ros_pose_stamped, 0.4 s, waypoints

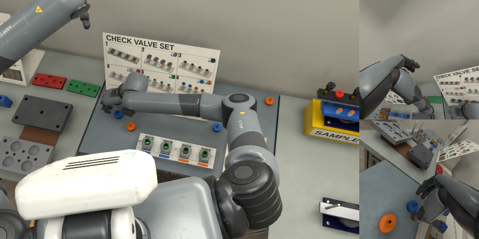R 553 66 56, -1 0 -100, 42 91 -1, 44, tips 16 17 123, 26 78 125, 6 77 125, -13 40 67. L 625 48 506, 0 0 -100, -100 0 0, 96, tips 17 13 122, 29 -106 123, 6 -107 125, -18 -107 121. Camera 24 -73 1032, 41 -9 -91, -21 -98 0
right_pose: {position: {x: 0.5534, y: 0.0656, z: 0.0560}, orientation: {x: -0.215, y: -0.977, z: 0.002, w: 0.007}}
right_gripper: {position: 0.0443}
right_thumb: {thumb_x: 0.0163, thumb_y: 0.0165, thumb_z: 0.1232}
right_index: {index_x: 0.0263, index_y: 0.0775, index_z: 0.1252}
right_middle: {middle_x: 0.0056, middle_y: 0.0771, middle_z: 0.1249}
right_ring: {ring_x: -0.0131, ring_y: 0.0405, ring_z: 0.0666}
left_pose: {position: {x: 0.6249, y: 0.0479, z: 0.5059}, orientation: {x: -0.707, y: 0.707, z: 0.000, w: 0.000}}
left_gripper: {position: 0.0960}
left_thumb: {thumb_x: 0.0169, thumb_y: 0.0126, thumb_z: 0.1220}
left_index: {index_x: 0.0291, index_y: -0.1060, index_z: 0.1235}
left_middle: {middle_x: 0.0056, middle_y: -0.1069, middle_z: 0.1246}
left_ring: {ring_x: -0.0180, ring_y: -0.1070, ring_z: 0.1210}

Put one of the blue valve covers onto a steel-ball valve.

right_pose: {position: {x: 0.5602, y: 0.0684, z: 0.0525}, orientation: {x: -0.216, y: -0.976, z: 0.000, w: 0.003}}
right_thumb: {thumb_x: 0.0163, thumb_y: 0.0162, thumb_z: 0.1232}
right_index: {index_x: 0.0261, index_y: 0.0776, index_z: 0.1252}
right_middle: {middle_x: 0.0056, middle_y: 0.0772, middle_z: 0.1248}
right_ring: {ring_x: -0.0133, ring_y: 0.0406, ring_z: 0.0661}
left_pose: {position: {x: 0.6246, y: 0.0474, z: 0.5061}, orientation: {x: -0.707, y: 0.707, z: 0.000, w: 0.000}}
